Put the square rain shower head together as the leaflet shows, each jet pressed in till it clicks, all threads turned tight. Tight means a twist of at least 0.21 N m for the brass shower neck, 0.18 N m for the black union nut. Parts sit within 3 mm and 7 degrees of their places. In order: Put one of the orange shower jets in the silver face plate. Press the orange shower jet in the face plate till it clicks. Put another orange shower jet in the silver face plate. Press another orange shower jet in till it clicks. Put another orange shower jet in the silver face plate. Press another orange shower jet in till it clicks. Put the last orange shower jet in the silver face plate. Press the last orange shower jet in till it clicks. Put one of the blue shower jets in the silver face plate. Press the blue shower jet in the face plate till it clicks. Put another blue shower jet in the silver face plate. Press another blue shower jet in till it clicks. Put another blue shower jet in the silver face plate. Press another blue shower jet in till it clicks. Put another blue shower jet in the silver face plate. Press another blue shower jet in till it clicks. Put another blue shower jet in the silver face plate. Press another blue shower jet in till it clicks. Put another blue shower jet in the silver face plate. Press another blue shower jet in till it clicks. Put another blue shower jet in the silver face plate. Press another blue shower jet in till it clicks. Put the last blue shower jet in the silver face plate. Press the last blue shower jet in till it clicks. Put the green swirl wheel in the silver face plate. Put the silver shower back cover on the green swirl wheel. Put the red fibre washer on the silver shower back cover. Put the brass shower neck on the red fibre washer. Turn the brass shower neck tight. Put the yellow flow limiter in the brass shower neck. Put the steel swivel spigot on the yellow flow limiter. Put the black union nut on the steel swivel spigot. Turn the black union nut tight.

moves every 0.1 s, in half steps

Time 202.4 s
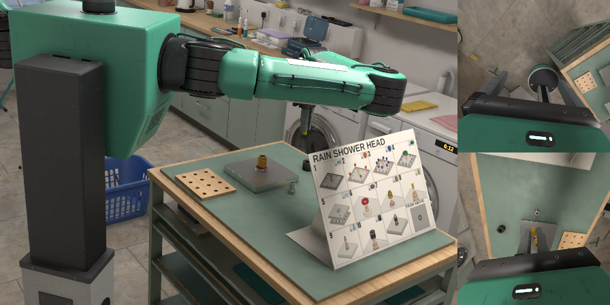C525 R568657641501600500440500420012e594594549 L398614711500600501597500474110e319571660

R423556560502494502500
R425556560500494502500
R425556560500494500500e480532591
R427556558502494500500e472530594
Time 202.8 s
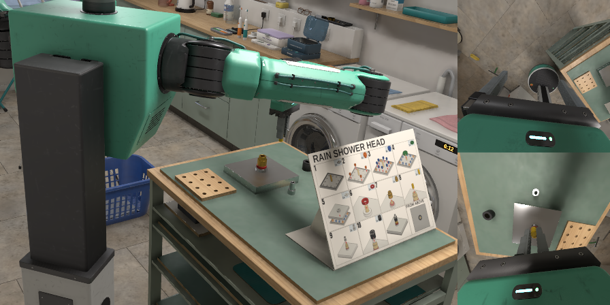C525 R552670654500600500444500417012e591601568 L398614711500600501597500474110e319571660

R430558555502494500500
R439558547
R460552530500498500500
R482542512
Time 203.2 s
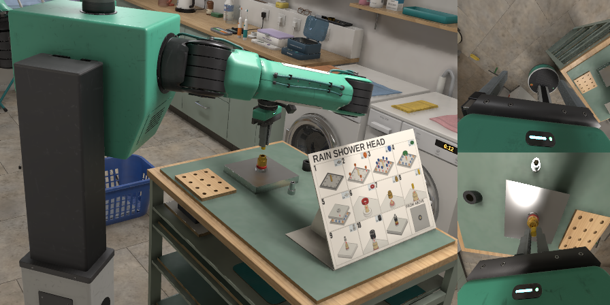C525 R541682663500600499446500416012e585607582 L397614711500600501597500474110e319571660

R496524501
R500506498502500500500
hold
hold
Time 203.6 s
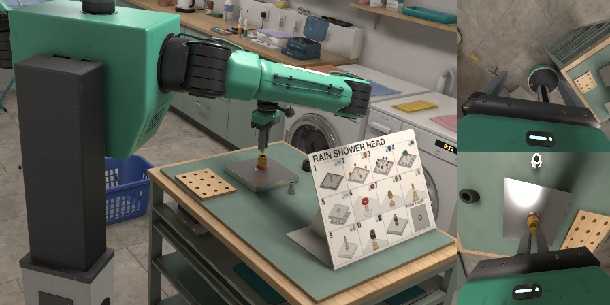C525 R541684663500600500446500416012e585609583 L398614711500600501597500474110e319571660

R500498498
hold
R501498496
hold
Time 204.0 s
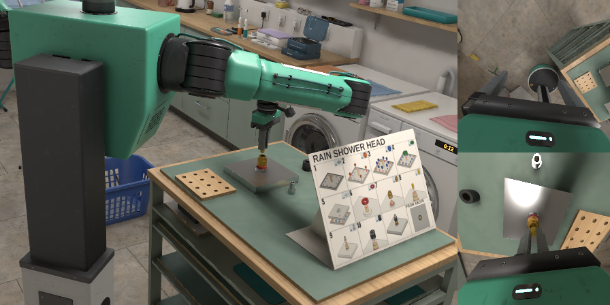C525 R541684663501600500446500416012e585609583 L398614711500600501597500474110e319571660

hold
R500500498
hold
hold
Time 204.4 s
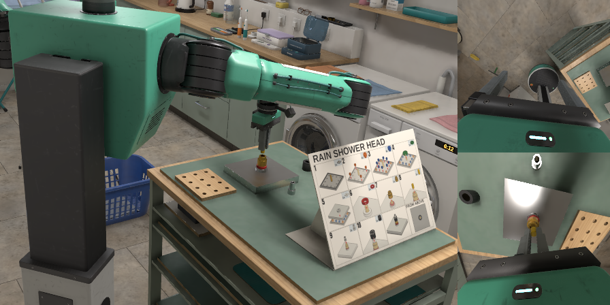C525 R541684663501600500446500416012e585609582 L398614711500600501597500474110e319571660

R502506498
R502514500500496500500
R502514500500484500500
R500510498500470500500
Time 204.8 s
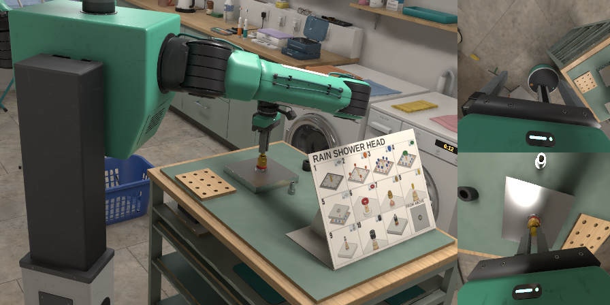C525 R542687663500600500453500412012e585610583 L398614711500600501597500474110e319571660

R497508497500462500500
R498506498500464500500
R500502498500476500500
hold
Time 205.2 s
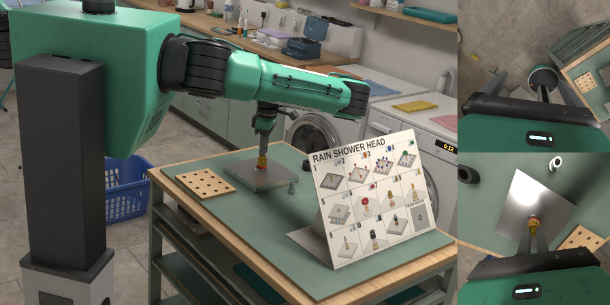C525 R542688663500600500472500404012e584610583 L398614711500600501597500474110e319571660

hold
hold
R500504498
R500508498
R500508498
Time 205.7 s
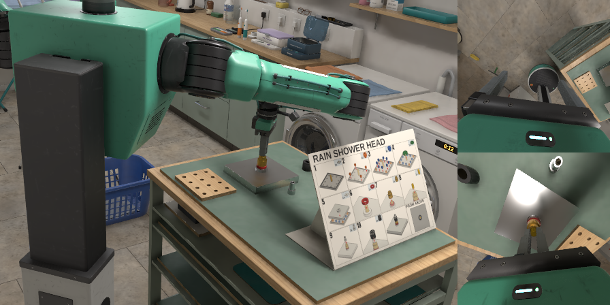C525 R542689663500600500472500404012e584611583 L398614711500600501597500474110e319571660

R500504498500500500516
hold
hold
hold
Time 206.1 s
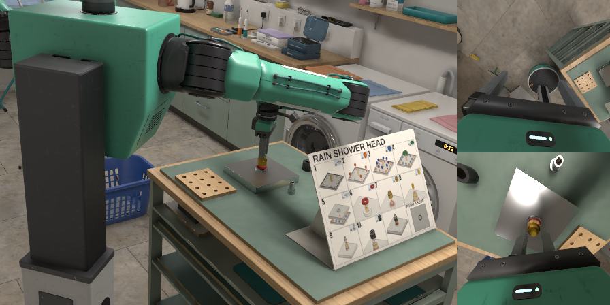C525 R542690663500600500473500404028e584611583 L398614711500600501597500474110e319571660

R500496498
R500486498
R501476496
R511466485
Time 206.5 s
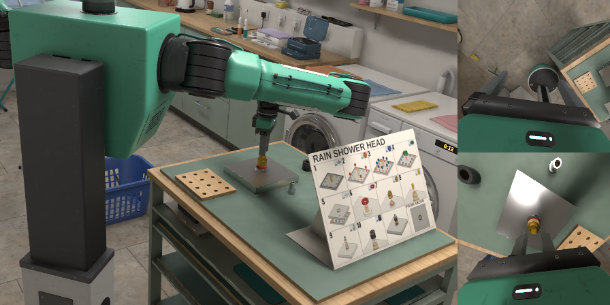C525 R542687662500600500472500404028e584610583 L398614711500600501597500474110e319571660

R522466470500502500500
R542488451e522480452
R559516433500502500511e524484435
R568528427
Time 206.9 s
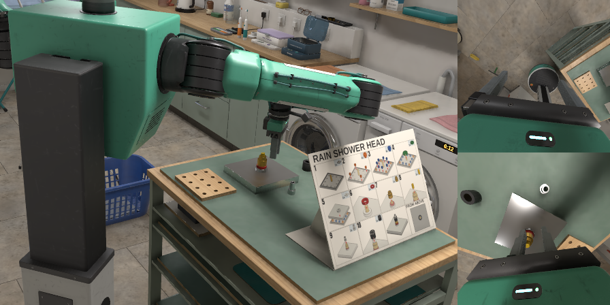C525 R552686652500600500471500404039e589606572 L397614711500600501597500474110e319571660

R568532427500502500500
R561536433
R550538441500502500500
R531536464
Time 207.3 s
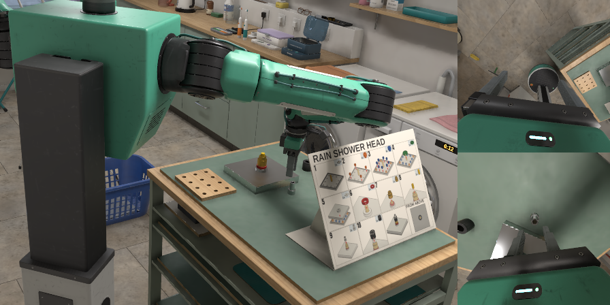C525 R564694638500600500470500405039e592604558 L398614711500600501597500474110e319571660

R514534482
R503520495
hold
hold
hold
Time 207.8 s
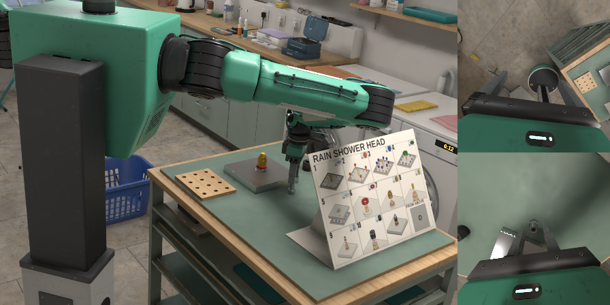C525 R565698638500600500470500405039e592605556 L398614711500600501597500474110e319571660

hold
hold
R498498498
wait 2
R498498498
hold
R498502498
R500522498
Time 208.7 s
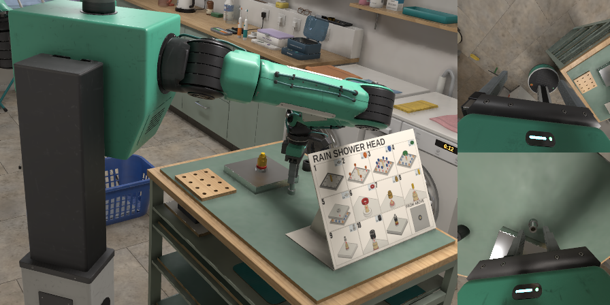C525 R565698638500600500470500405039e592606557 L398614711500600501597500474110e319571660

R500544498
R500550498
R500542500
R500524500
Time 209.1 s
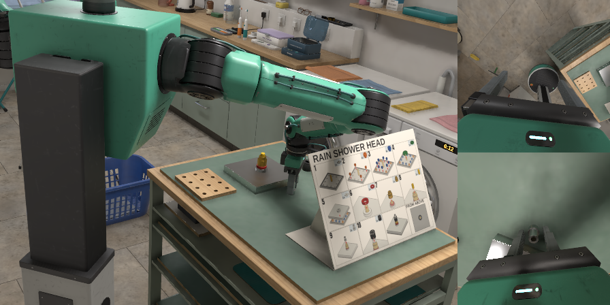C525 R565709638500600500470500405039e591610559 L398614711500600501597500474110e319571660

R500510498
hold
hold
R500498498500500500480
R500498498
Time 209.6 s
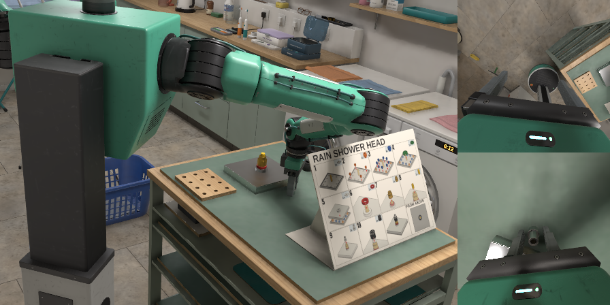C525 R565709638500600500470500405039e591610559 L398614711500600501597500474110e319571660

hold
hold
R498496498
R498490498500500500494
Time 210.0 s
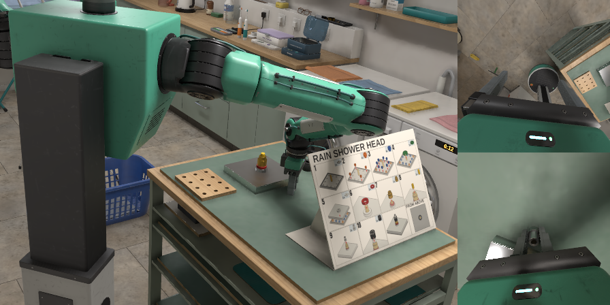C525 R565709638500600500470500405024e591610559 L398614711500600501597500474110e319571660

R498478500e501490506
R489456507e503482505
R479436517
R461430537
